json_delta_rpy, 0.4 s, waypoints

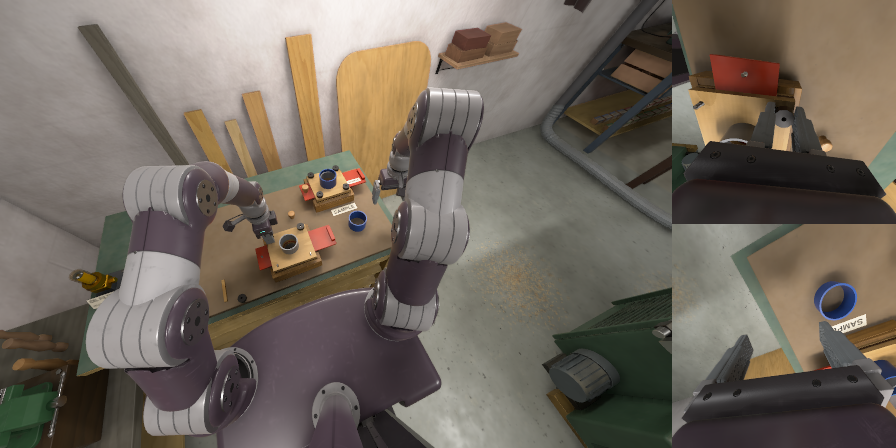R 404 -389 998, 1 0 -100, 23 97 0, 94. L 447 45 940, 0 0 -100, 100 -7 0, 26. Base. Camera 7 -27 1615, 50 -20 -84, -37 -93 0

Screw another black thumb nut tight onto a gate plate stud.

{"right": {"position": {"x": 0.1, "y": -0.1, "z": -0.1}}, "left": {"position": {"x": 0.2, "y": -0.5, "z": 0.1}, "rotation": {"roll": 0.1, "pitch": -0.2, "yaw": -54.8}, "grip": 0.00}, "base": {"forward": -0.2, "left": 0.0, "turn_left": 0.0}}
